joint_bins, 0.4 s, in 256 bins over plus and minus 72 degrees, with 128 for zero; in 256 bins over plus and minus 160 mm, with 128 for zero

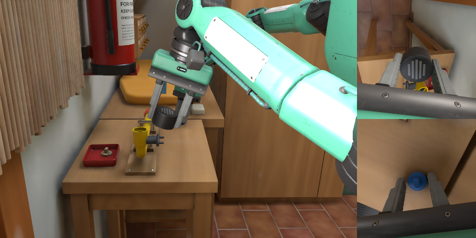R joints 34 84 -58 113 -107 54 9, 481 -466 23, 27 12 -96, 38 -92 0, 36. L joints 70 23 -61 101 -120 100 139, 627 48 212, 30 -11 -95, 91 -27 32, 45. Torso joints 635. Base. Camera 732 661 428, -20 -92 -33, -98 21 1

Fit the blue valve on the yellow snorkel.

128 128 128 128 128 128 128 0 128 128 128 128 128 128 128 83 128 128 128 128
